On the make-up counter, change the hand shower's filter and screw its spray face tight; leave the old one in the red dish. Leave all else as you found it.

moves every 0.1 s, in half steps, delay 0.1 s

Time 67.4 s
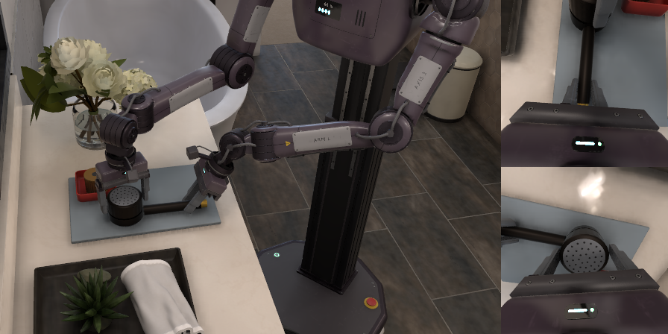C538 R438755528500600500419500441094e500692592 L475763536447584487476500597025e589689526

R504498501500392500500
R503498500498400499500
R503498500498438499500
hold
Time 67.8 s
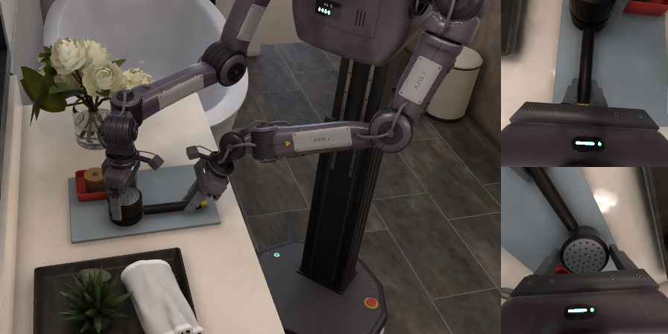C538 R438755528500600500488500401094e495690592 L475763536447584487476500597025e589689526

R503496500500498500500
R503496500500502500477
hold
hold
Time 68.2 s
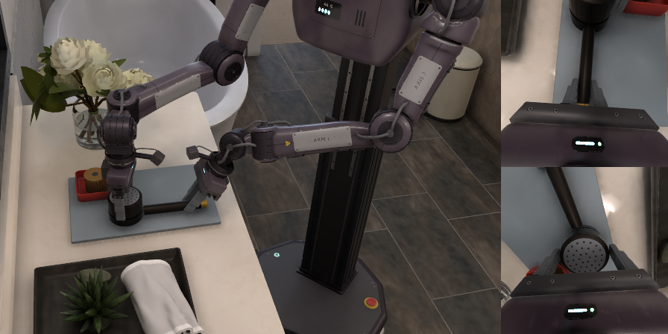C538 R438755528500600500496500400094e494689592 L475763536447584487476500597025e589689526

hold
hold
hold
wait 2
R502498501500544500500
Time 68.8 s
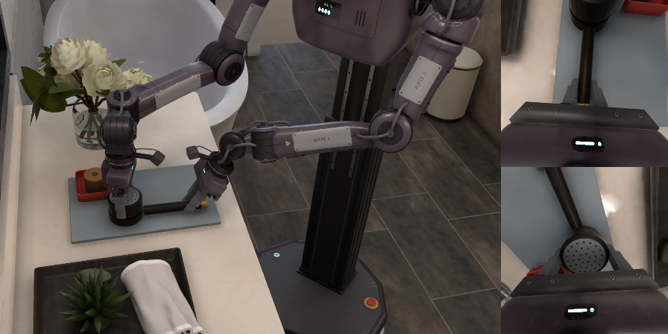C538 R438755528500600500496500400082e494690592 L475763536447584487476500597025e589689526

R502498501500590500500
R503498500500608500500
R503498500500608500500
R503498500500606500500
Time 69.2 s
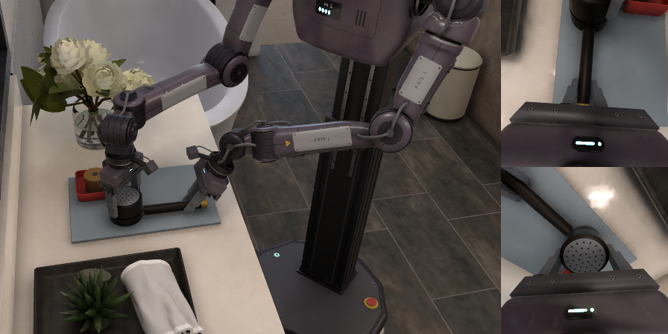C538 R438755528500600500445500417082e498691592 L475763536447584487476500597025e589689526

R503498500500606500500
R503498500500608500500
R503498500500606500500
R503498500500606500500
